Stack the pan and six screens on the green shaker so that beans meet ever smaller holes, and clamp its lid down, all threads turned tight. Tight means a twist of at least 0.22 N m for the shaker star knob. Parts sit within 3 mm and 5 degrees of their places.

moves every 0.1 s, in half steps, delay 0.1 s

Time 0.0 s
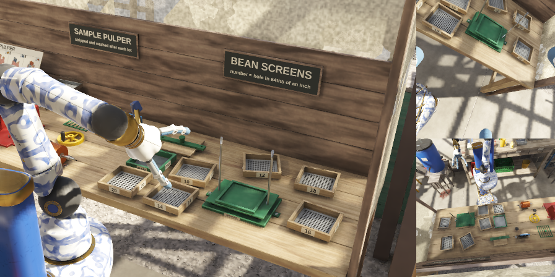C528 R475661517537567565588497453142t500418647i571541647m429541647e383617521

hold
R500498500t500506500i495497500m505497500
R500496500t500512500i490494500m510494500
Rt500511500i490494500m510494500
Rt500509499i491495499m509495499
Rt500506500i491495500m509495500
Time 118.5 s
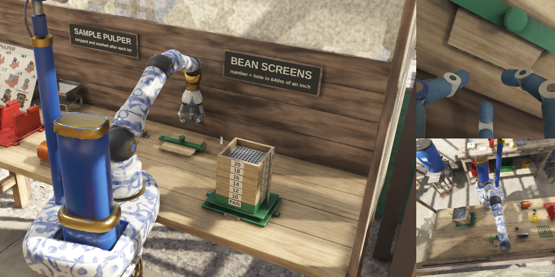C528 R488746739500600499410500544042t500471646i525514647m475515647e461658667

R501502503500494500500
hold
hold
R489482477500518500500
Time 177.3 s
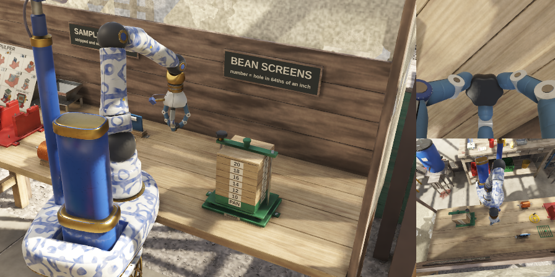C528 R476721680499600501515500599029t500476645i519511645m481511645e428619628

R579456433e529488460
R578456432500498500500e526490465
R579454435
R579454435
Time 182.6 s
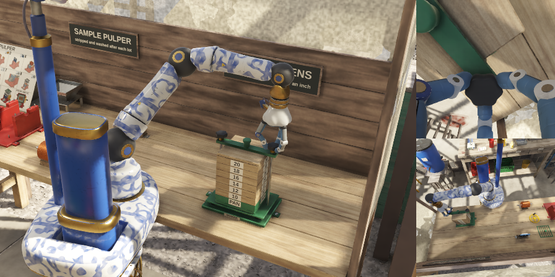C528 R559701605500600499597500474029t500475645i519510645m481510645e483641634

R504504501499592502500
R504504501500546500500
Ri480488488m523489487
hold
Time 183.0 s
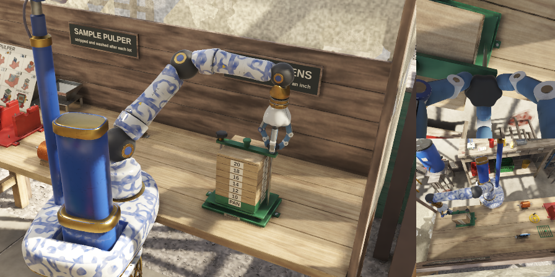C528 R559701605500600499572500431029t500475645i518511645m479509645e484643635

R503504503500502500500
hold
hold
R504500501e502506505
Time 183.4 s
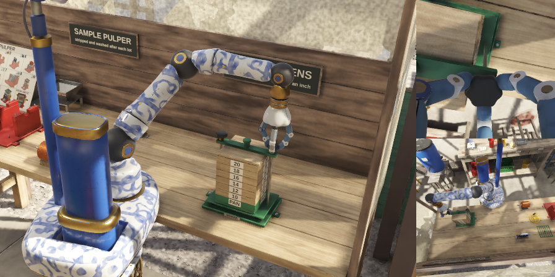C528 R559701605500600499571500430029t500476645i518511645m480510645e484643635

R504496501e503506503
hold
R503496503
hold
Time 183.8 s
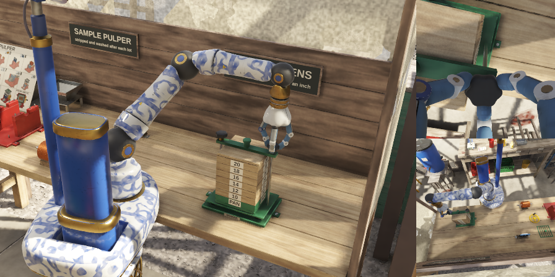C528 R559701605500600499571500430029t500475645i518511645m480510645e485644636

hold
R504496501500544500500
R504498501500588500500t500520490i481487488m524489487
R502498501500610500500e512524519
R502498501499610502500
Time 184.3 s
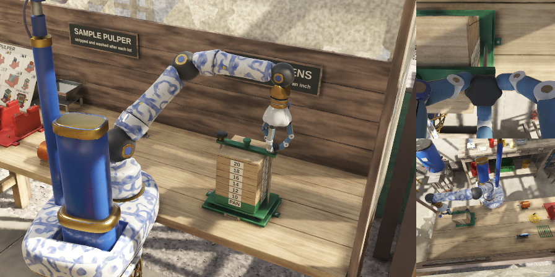C528 R559701605500600499547500412029t500476645i518511645m480510645e485645637

R504498501499612502500
R504498501499610502500e512526515
R502498501499612502500
R504500501499612502500e512528513
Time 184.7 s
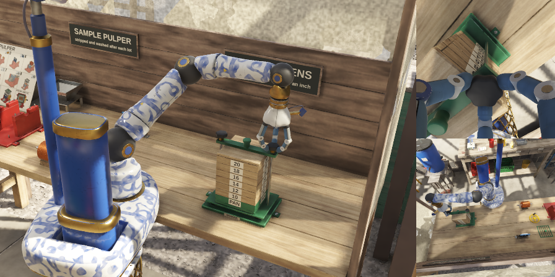C528 R559701605499600500462499407029t500477645i518511645m480511645e488652641

R502500501499614502500
R502500501499614502500t500517492i480485488e505510504
R502500501499612502500
R502500501499610502500
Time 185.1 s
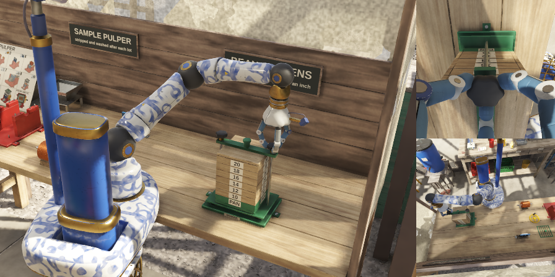C528 R559701606499600500407499463029t500477644i519512645m481512645e489655643

R504500501499612502500
R504500501499606502500i478485487m523485486e508522507
R504500501499570502500
R502500501500528500500
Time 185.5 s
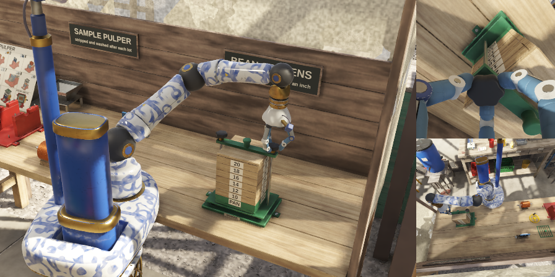C528 R559701606500600500404500529029t500477644i520511645m482513645e491658644

hold
Ri476487486m521485486
Rt500513495i481490491m516488491
Rt500504499i493496498m506496498
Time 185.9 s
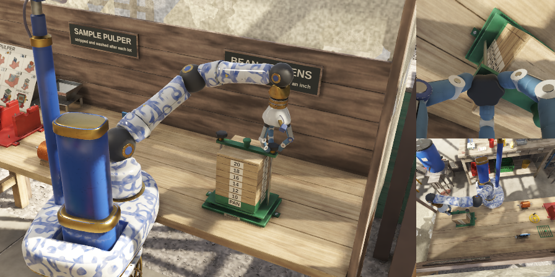C528 R559701606500600500409500540029t500477644i520511645m482512645e491658644

Rt500499500i501500500m500501500
Rt500499500i501500500m499501500
R502502501t500498500i501500500
Rt500498500i501500500m498500500
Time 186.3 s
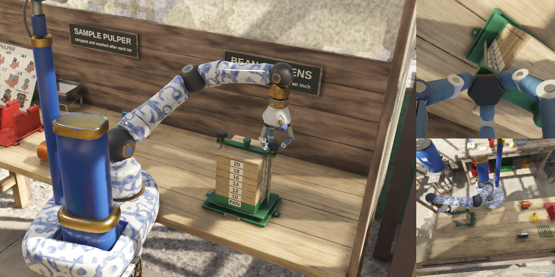C528 R559701606500600500409500540034t500475645i522513646m480514646e491658644

Rt500495500i505502500m494503500
Rt500494501i506503500m492503500
Ri506504500
Rt500497501i503502500
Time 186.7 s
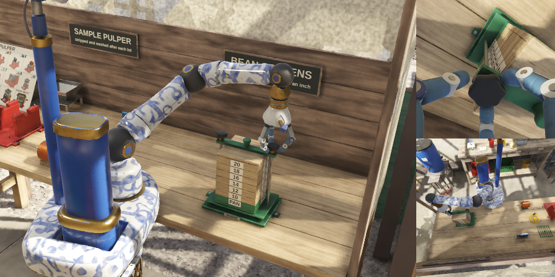C528 R559701606500600500409500540046t500469646i528515646m473517646e491658644

R500500500500494500500t500498501m498500501
R500500500500456500500
R501498498501414498500e494484494
R501498498501392498500
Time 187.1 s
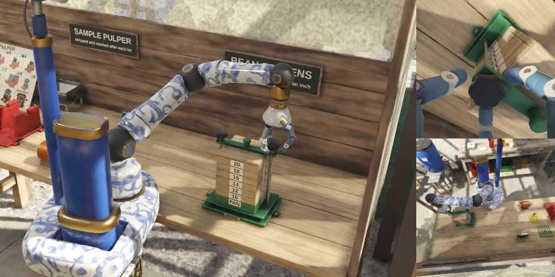C528 R559701606499600500402499521050t500467647i529516646m471517647e491658644

R500500500501388498500
R500500500501388498500e488478491
R498498499501388496500
R500498500501388496500
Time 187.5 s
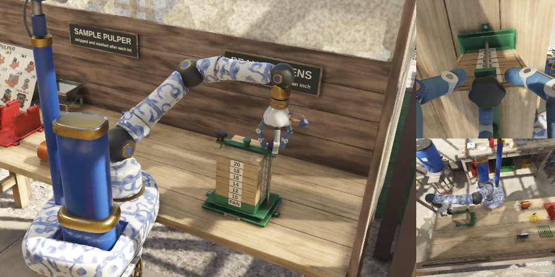C528 R559701606499600500423500436050t500467647i529516646m471517647e488652641

R499498502501388498500e489478490
R500500500501388498500
R500500500501388498500
R498498499501388496500e486476484
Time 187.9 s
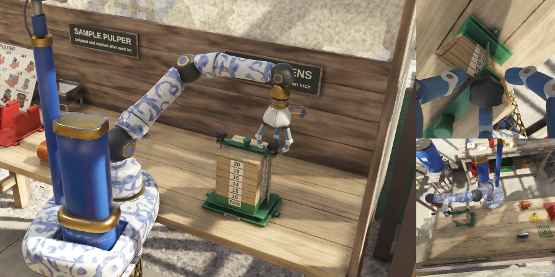C528 R559701606499600500492500400050t500467647i529516646m471517647e486646638

R500498500501388496500
R499500502501388498500
R500498500501388498500
R500498500501388498500e488476481
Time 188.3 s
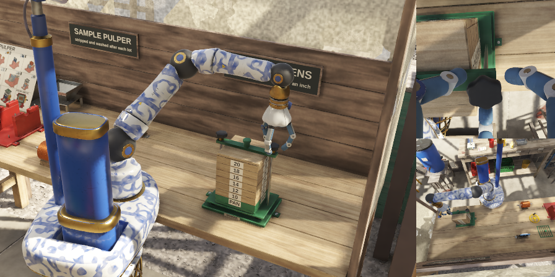C528 R559701606500600500567500426050t500467647i529516646m471517647e483641634

R500498500501388498500
R500500500501390498500
R498500499501390498500
R498498499501388496500e491484478
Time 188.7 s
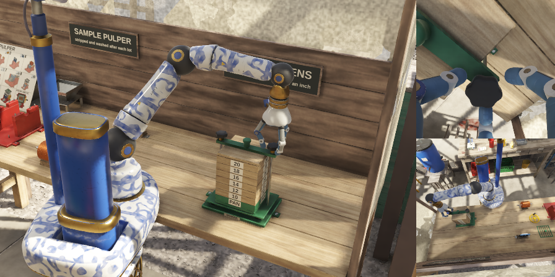C528 R559701606500600500600500496050t500467647i529516646m471517647e481636629

R499498502501388498500
R499500502501388498500
R500500500501388498500
R500498500501388498500
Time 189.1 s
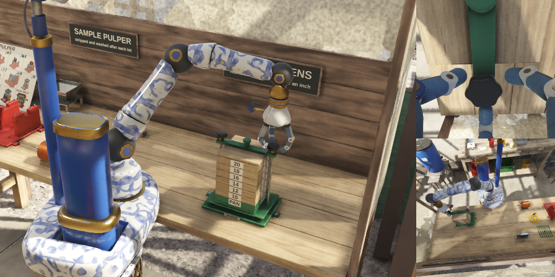C528 R559701606500600500578500562050t500467647i529516646m471517647e480634625

R500498500501388498500t500503500i498499501m503498500
R500498500501388498500i497499500m504498499e496490482
R498498499501396498500t500510497i488493496m513492495
R500500500501432498500t500504500i497498500m504498500
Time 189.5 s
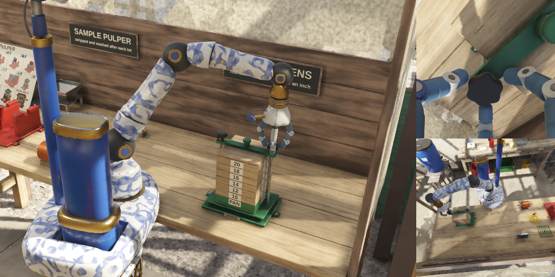C528 R559701606500600500501500600041t500471646i525514646m476514646e479631619

Rt500504501i497498501m502498501
Rt500499501i502501502m498501502
Rt500509496i488493495m512493495
R500500500500500500500t500519491i476486486m524486486
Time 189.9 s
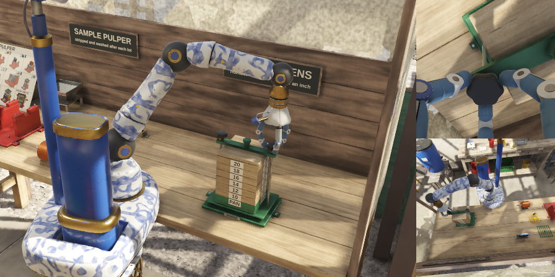C528 R559701606500600501490500599033t500474646i522512646m480512646e479631618

Rt500524487i471483480m529483480
Rt500523488i472484482m527485482
hold
Rt500522489i473485483m526485483
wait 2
R500498500500544500500
R500498500499588502500
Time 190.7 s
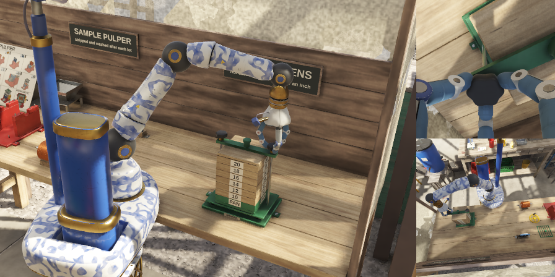C528 R559701606500600501492499600029t500477645i520511645m482511645e479631619

R500498500499608502500
R501498498499610502500e505514527
R501498498499610502500
R501498498499610502500
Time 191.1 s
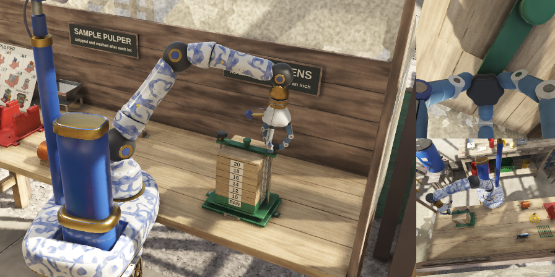C528 R559701605501600500563500577029t500476645i520511645m482511645e480633624

R501498498499610502500
R499500497499610502500e508518526
R499500497499610502500
R499500497499610502500
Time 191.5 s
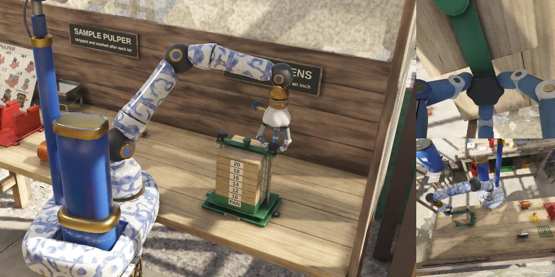C528 R559701605501600500600499508029t500476645i520511645m482511645e481637629

R499500497501610503500e510522525
R498500499501610504500
R498500499499608504500m524484483
R498500499499610502500
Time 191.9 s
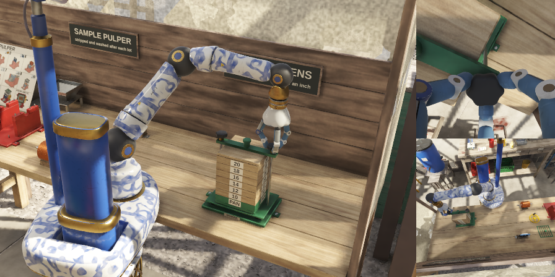C528 R559701605500600500577500436029t500476645i520511645m482511644e483641634

R498500499499612502500e511526523
R498500499499610502500
R498500499499608502500
R498500499501608503500e515526518
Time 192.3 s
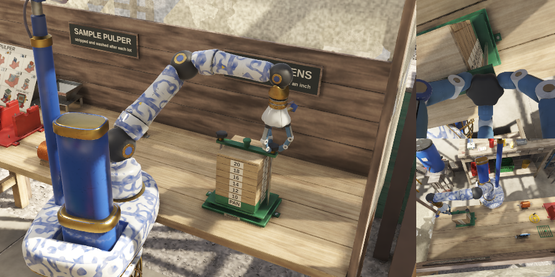C528 R558701605500600499508499400029t500476645i520511645m482510644e484646638

R500500500501610504500
R500500500499610504500
R500500500499612502500e512528515
R500500500499610502500
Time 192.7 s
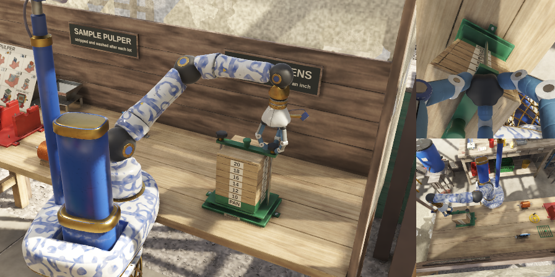C528 R558701605500600499434499425029t500476645i520511644m481510644e487651642

R500500500499608502500
R500500500501610503500e514526509
R502500501501610503500
R502500501499604502500
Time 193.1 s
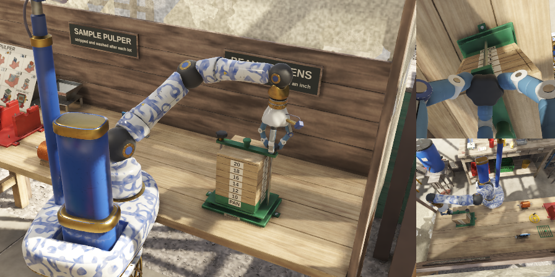C528 R558701606500600500400500494029t500476645i519511644m481510644e490657644

R502500501499566502500
hold
R501500498
Ri475484484m526484483
